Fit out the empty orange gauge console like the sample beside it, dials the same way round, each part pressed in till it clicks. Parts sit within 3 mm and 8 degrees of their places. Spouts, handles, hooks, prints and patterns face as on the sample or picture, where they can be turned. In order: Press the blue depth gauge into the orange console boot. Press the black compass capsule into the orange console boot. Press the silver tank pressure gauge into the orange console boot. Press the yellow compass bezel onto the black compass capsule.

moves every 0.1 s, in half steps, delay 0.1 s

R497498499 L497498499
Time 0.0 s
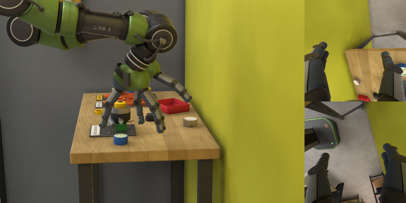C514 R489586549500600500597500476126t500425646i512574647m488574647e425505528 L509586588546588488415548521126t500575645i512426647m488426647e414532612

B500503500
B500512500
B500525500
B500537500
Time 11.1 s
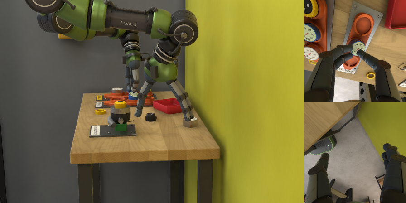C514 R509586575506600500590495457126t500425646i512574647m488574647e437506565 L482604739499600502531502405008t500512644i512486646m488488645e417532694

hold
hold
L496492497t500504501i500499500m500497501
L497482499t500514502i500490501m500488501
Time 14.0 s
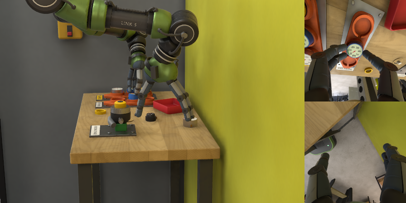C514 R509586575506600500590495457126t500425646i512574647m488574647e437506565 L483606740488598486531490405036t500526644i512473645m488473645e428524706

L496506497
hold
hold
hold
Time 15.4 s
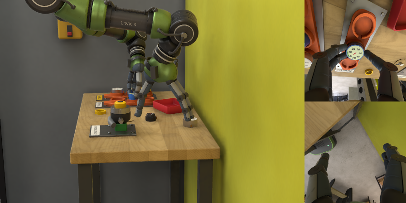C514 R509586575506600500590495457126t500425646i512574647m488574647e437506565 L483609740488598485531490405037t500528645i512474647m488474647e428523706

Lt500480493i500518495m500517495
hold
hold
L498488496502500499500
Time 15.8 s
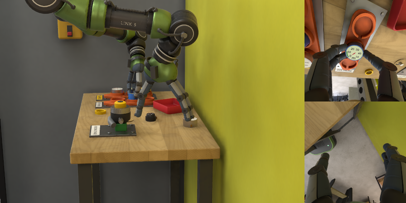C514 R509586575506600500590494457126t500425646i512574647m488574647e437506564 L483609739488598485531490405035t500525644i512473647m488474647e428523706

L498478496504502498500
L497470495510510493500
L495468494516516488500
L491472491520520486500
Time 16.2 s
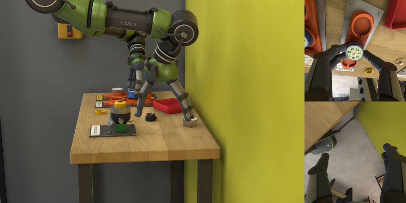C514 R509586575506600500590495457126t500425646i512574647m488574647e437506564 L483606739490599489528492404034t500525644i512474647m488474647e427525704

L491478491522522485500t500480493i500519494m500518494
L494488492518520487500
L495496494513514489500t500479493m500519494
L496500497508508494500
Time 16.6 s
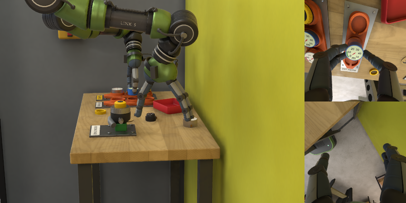C514 R508586575506600500590495457126t500425646i512574647m488574647e437506564 L482604738497600500517501401034t500525644i512474647m488474647e421530697

Li500520493m500520493
Lt500478492
hold
hold
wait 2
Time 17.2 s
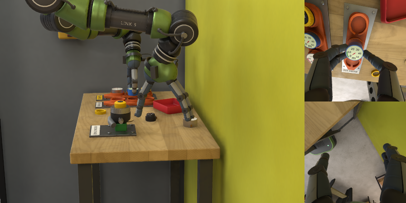C514 R509586575506600500590495457126t500425646i512574647m488574647e437506565 L482604738499600503515503401034t500526644i512475646m488475646e419531695

hold
L497508499499502498500
L497518499500502496500
L497526499
L497530499
L497530499
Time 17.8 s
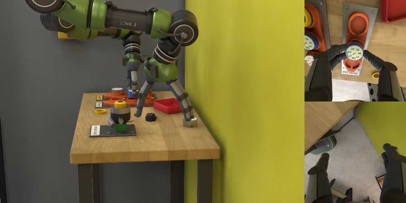C514 R509586575506600500590495457126t500425646i512574647m488574647e437506565 L482606738500600503514502401034t500526644i512475646m488475646e419531695

L497532499
L497532499
L496532497
L498532496
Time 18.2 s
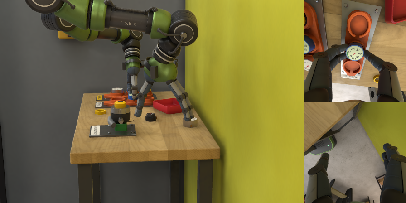C514 R508586575506600500590494457126t500425646i512574647m488574647e437506565 L482610739501600503514503401034t500526644i512475646m488475646e420530696

L498530496t500476492i500518495m500518495
L498520496
L496506497
L496500497
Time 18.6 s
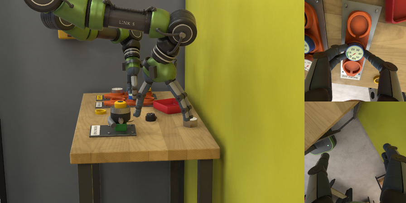C514 R508586574506600500590494457126t500425646i512574647m488574647e438506565 L482610739501600504514504401034t500526644i512475645m488475645e421530696

L496494497
L496494497
L496494497
hold
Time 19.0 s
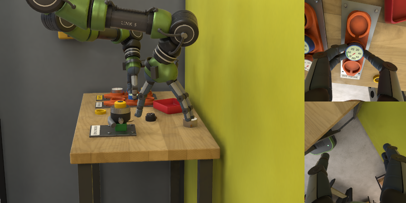C514 R509586575506600500590495457126t500425646i512574647m488574647e438506565 L482610739501600503514503401034t500525644i512474646m488474646e420530695

hold
L497496499
hold
hold
L497492499
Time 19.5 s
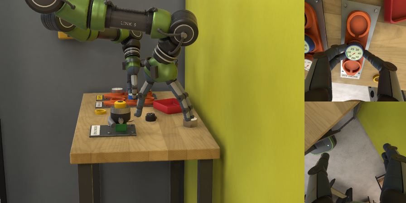C514 R509586575506600500590495457126t500425646i512574647m488574647e437506565 L482610738501600503514503401034t500525644i512474646m488474646e420530695

L497486499
L497478499
L497472499
L499472498
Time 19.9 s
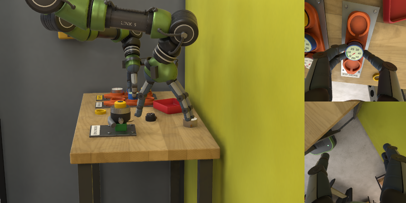C514 R509586575506600500590495457126t500425646i512574647m488574647e437506565 L482608739501600503514503401034t500525644i512474646m488474646e419530695

L498478496
hold
L496492497
hold
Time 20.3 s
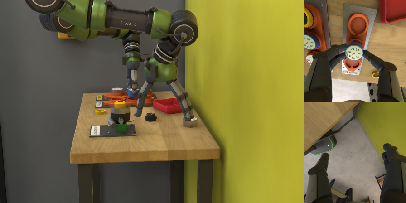C514 R509586575506600500590495457126t500425646i512574647m488574647e437506565 L482605738501600503514503401034t500525644i512474646m488474646e419531695

hold
L497498499
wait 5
L497506499
L497514499497500499500
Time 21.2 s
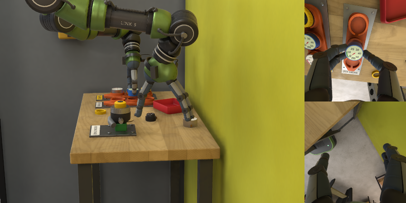C514 R509586575506600500590495457126t500425646i512574647m488574647e437506565 L482605738501600503514503401034t500525644i512474646m488474646e419531694

L497524499
L497528499
L497530499
L497532499
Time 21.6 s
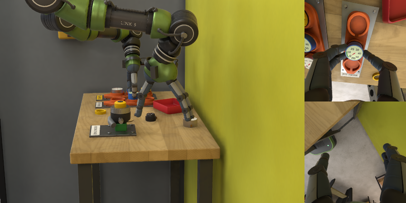C514 R509586575506600500590495457126t500425646i512574647m488574647e437506565 L482609738501600501514501401034t500525644i512474646m488474646e420530696

L497534499
L496538497
L498538496
L498538496498500501500
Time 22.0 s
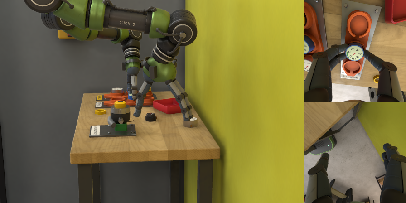C514 R508586574506600500590494457126t500425646i512574647m488574647e437506565 L482610739502600503514503401034t500526644i512475645m488475645e421529697

hold
L496536497
L496522497
L496508497
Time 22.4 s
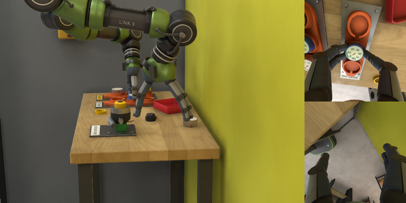C514 R508586574506600500590494457126t500425646i512574647m488574647e438505565 L482610739501600504514504401034t500525644i512474645m488474645e421529697

L497502499
L497496499
hold
hold
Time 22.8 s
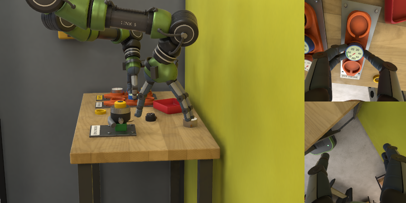C514 R509586575506600500590495457126t500425646i512574647m488574647e438506565 L482610739501600503514502401034t500525644i512474646m488474646e420530696

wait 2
Lt500483494i500515496m500515496
Lt500494499i500505499m500505499
Lt500501500i500499500m500499500
Lt500502500i500498500m500498500
Lt500502500i500498500m500498500
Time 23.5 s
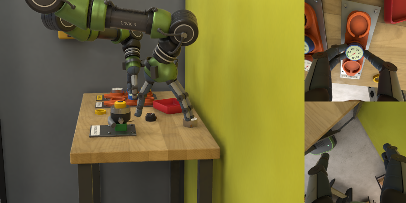C514 R509586575506600500590495457126t500425646i512574647m488574647e437506565 L482610739501600502514502401036t500527645i512474646m488474646e420530696

hold
Li500499500m500499500
L496496497
L496492497
hold
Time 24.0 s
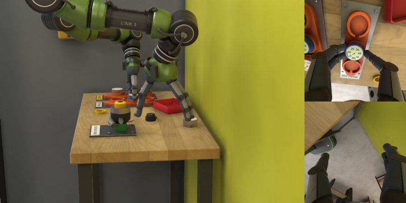C514 R509586575506600500590495457126t500425646i512574647m488574647e437506565 L482610738501600502514502401040t500529644i512471646m488471646e420530696

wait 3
Lt500498501i500504500m500503500
Lt500497501m500504500
Li500505500
Lt500499500i500501500m500500501
Lt500491497i500507498m500506498
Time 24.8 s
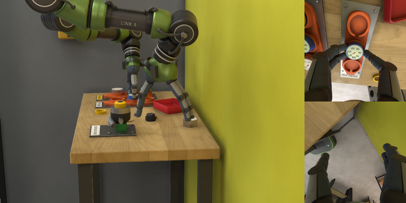C514 R509586575506600500590495457126t500425646i512574647m488574647e437506565 L482609738501600502514502401038t500528646i512473647m488473646e420530696

Lt500482493i500514496m500514496
Lt500476490i500519494m500519494
Lt500478491i500519494
Lt500478492i500520494m500520494
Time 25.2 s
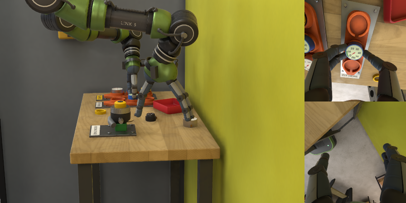C514 R509586575506600500590495457126t500425646i512574647m488574647e437506565 L482609738501600502514502401034t500525644i512473646m488473646e420530696

hold
hold
L499506498
L499516498
L497526499
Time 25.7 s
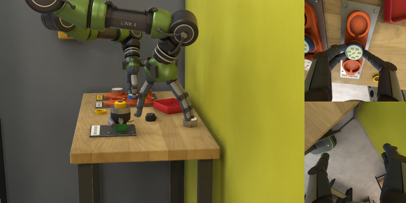C514 R509586575506600500590494457126t500425646i512574647m488574647e437506565 L482610738501600502514502401034t500524644i512473646m488473646e420530696

L497534499
L496534497
Lm500518495
hold
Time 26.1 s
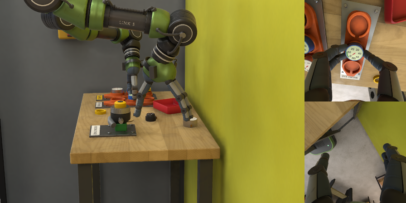C514 R508586574506600500590494457126t500425646i512574647m488574647e438506565 L482610739502600503514503401034t500525644i512475645m488474645e421529697

L496530497
L496516497
L496502497
L497494499
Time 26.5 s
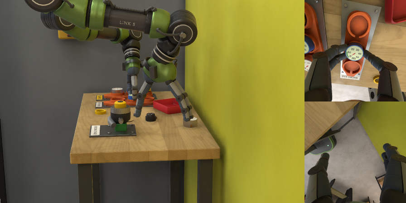C514 R508586574506600500590494457126t500425646i512574647m488574647e438506565 L482610739501600503514503401034t500525644i512475645m488474645e421530696

L497488499
hold
hold
hold
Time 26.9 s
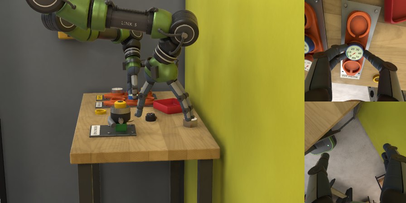C514 R509586575506600500590495457126t500425646i512574647m488574647e438506565 L482610739501600502514502401034t500526644i512475646m488474645e420530696

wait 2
L497494499t500482494i500514496m500514496
L497496499t500494498i500505499m500505499
Lt500501500i500499500m500499500
L498492496t500502500i500498500m500498500
L499476489500502500500t500502500i500497500m500497500
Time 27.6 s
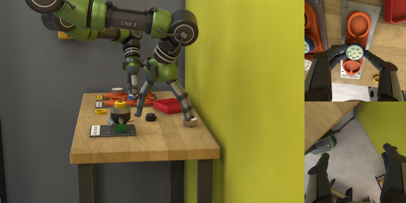C514 R509586575506600500590495457126t500425646i512574647m488574647e437506564 L482610739501600502514502401037t500527645i512473646m488473646e420530696

L504460476500504500500
L513448445500510500500
L522444412501514502500t500501500i500499500
L530452383501518502500t500502500i500499500
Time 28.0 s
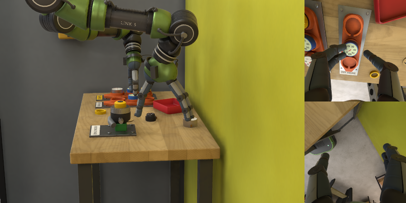C514 R509586575506600500590494457126t500425646i512574647m488574647e437506564 L484604734501600502511502401041t500529645i512471646m488471646e419531693

L534464368503520501500
L537478362502522499500t500502501i500499500m500499501
L536488360500522500500
L538498359500522500500
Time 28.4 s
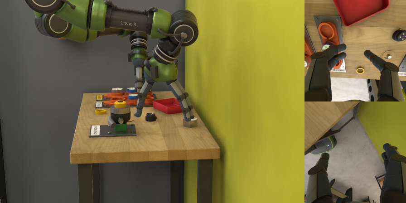C514 R509586575506600500590495457126t500425646i512574647m488574647e437506565 L490598714501600504500504400044t500531645i512470646m488470646e416534684

L536508360501522502500
L536520363501522502500
L533530371500520500500
L524536399500516500500
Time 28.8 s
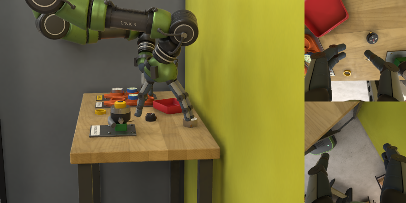C514 R509586575506600500590494457126t500425646i512574647m488574647e437506565 L496600692500600505488505401045t500531646i512470646m488470647e417535678

L516536432499512498500
L508526463
L503514483499504498500
hold
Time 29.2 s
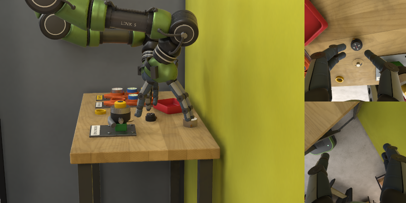C514 R509586575506600500590495457126t500425646i512574647m488574647e437506565 L499606681500600505481505402045t500532646i512470646m488470647e419534676

hold
hold
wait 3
L496516497502500499500t500495500i500505500m500506500
L497534495
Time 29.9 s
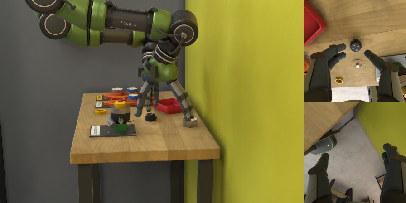C514 R509586575506600500590495457126t500425646i512574647m488574647e437506565 L499606681501600504481505402045t500532646i512470646m488470647e419534675

L497540495t500495500
L496536497t500495500i500504500m500506500
L497524499t500495500i500504500m500506500
L497514499t500495500i500504500
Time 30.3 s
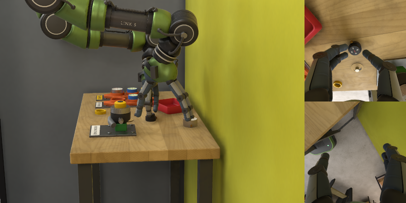C514 R509586575506600500590494457126t500425646i512574647m488574647e437506565 L499611680501600505481505402033t500526646i512475646m488476647e420534675

Lt500495500i500504500m500506500
L497502499t500495500i500504500m500506500
Lt500501500i500504501m500501500
Lt500499499i500499500m500502499
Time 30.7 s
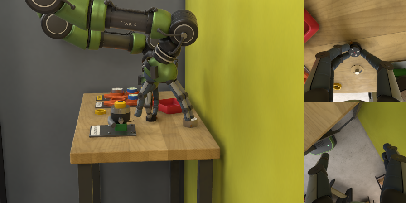C514 R509586575506600500590494457126t500425646i512574647m488574647e437506565 L499613680501600505481505402024t500521646i512479646m488480647e420534676

Lt500493498i500503499m500507498
Lt500492498m500506498
L498498501
L497486504500502500500i500504499m500507498
L495472509500508500500t500493498i500505499m500508498
L496464515500522500500t500492497i500506498
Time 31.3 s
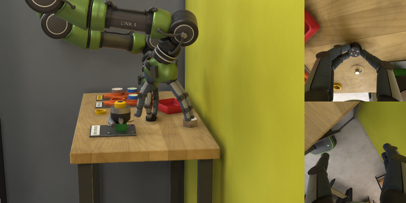C514 R509586575506600500590495457126t500425646i512574647m488574647e437506565 L499613680501600505481505402023t500520645i512480647m488481647e420534676

L495466518500534500500t500491497m500509497
L497470521500544500500
L498474523502548499500t500490497i500508498m500511497
L497476526503550496500
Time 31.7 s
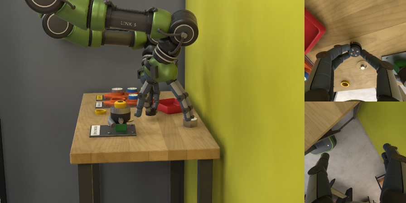C514 R509586575506600500590495457126t500425646i512574647m488574647e437506565 L499608683502600505466505406022t500520645i512480647m488481647e421533676

L495478527504550494500t500488496i500509497m500512496
L493480528507548488500
L493482528510544480500t500486495i500511496m500513495
L492484529512544479500
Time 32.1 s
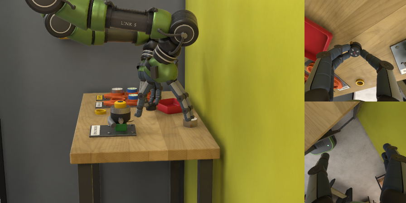C514 R509586575506600500590495457126t500425646i512574647m488574647e437506565 L499605688507600506442509419022t500520645i512480647m488481647e422533677

L493486528514544478500t500485495i500512496m500515495
L493488528515546480500t500484494i500513495m500515494
L495488527514546484500
L495490527514548489500t500483493i500514494m500517493
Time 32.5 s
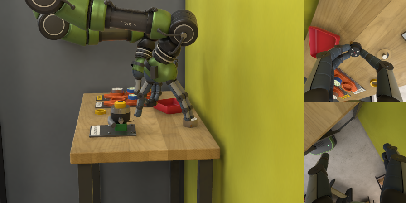C514 R508586575506600500590495457126t500425646i512574647m488574647e437506565 L499603692521597509426522436022t500519645i512480647m488481647e417535676

L495490527515548490500t500484494i500513495m500516494
L495490527514550493500
L495490527513550496500
L495490527513550500500
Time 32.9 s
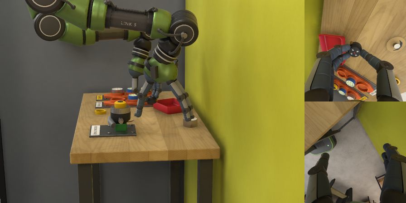C514 R509586575506600500590495457126t500425646i512574647m488574647e437506565 L498601697529595509414531460021t500519645i512480647m488481647e414535675

L495492527512550503500
L495492527512550505500
L497492526511550508500
L498492528511548513500
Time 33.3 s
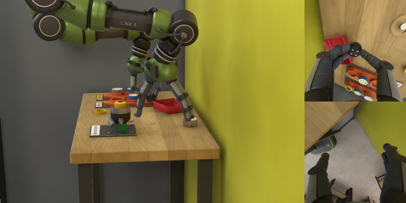C514 R509586575506600500590495457126t500425646i512574647m488574647e437506565 L498600701531595507406532487021t500519645i512480647m488481647e414535675

L498492528510548515500
L499492530508548516500
L497492530505548520500
L498492532502546523500
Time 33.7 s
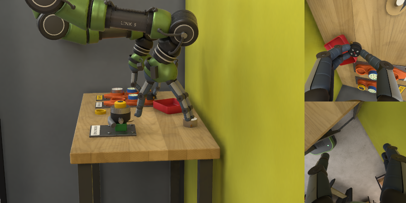C514 R509586575506600500590494457126t500425646i512574647m488574647e437506565 L498600706526597504404525515021t500519645i512480647m488481647e418534676

L498492532501544524500t500483493i500515494m500517493
L498494532499544525500t500482493i500516494m500518493
L499494534496544524500
L499494534498546519500t500484495i500514495m500516494
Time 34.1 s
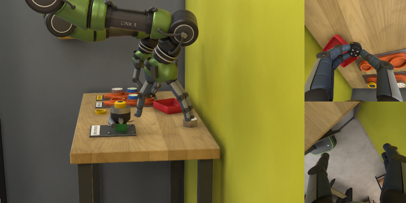C514 R509586575506600500590495457126t500425646i512574647m488574647e437506565 L498599711514599499409513539021t500519645i512480647m488481647e424532679

L496494533499548512500
L496494533500550504500
L494496534501550502500
L496496533502552499500
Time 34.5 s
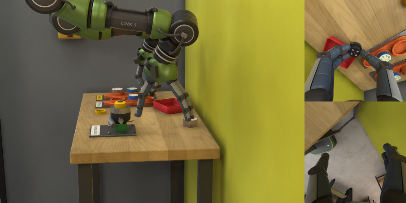C514 R509586575506600500590495457126t500425646i512574647m488574647e437506565 L498598717505600495421507561022t500519645i512480647m488481647e427531681

L496498533502552499500
L496498533502552499500
L496498533502552499500
L496498533502552499500
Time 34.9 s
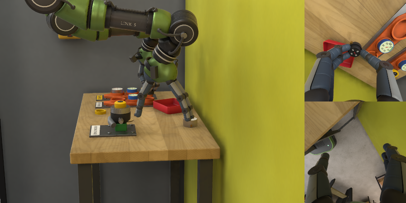C514 R509586575506600500590495457126t500425646i512574647m488574647e437506565 L497598722503600494442507581022t500519645i512480647m488481647e425532681

L495498531500552500500
L496500533500550500500
L496500533500550500500
L496502533502552499500
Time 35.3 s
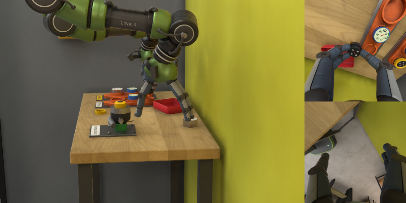C514 R509586575506600500590495457126t500425646i512574647m488574647e437506565 L497599728502600494467507594022t500519645i512480647m488481647e422533681

L496502533502552499500
L497504530502552499500
L497504530502552499500
L497506530499552498500
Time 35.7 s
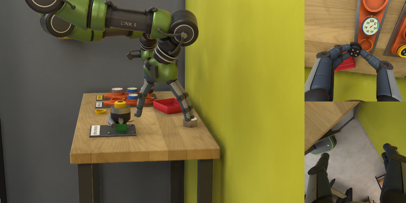C514 R509586575506600500590495457126t500425646i512574647m488574647e437506565 L497599733500600494495506600022t500519645i512480647m488481647e420533682

L497506530499548498500
L497506521499536498500
L496502511502520499500
hold
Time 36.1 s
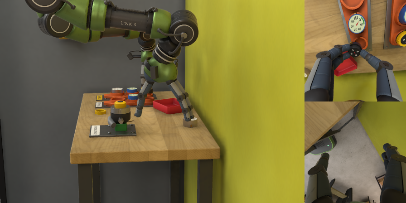C514 R509586575506600500590495457126t500425646i512574647m488574647e437506565 L497601738498600493521507597022t500519645i512480647m488481647e418534683

hold
L497498499
hold
L498500501500502500500
L496504506500514500500
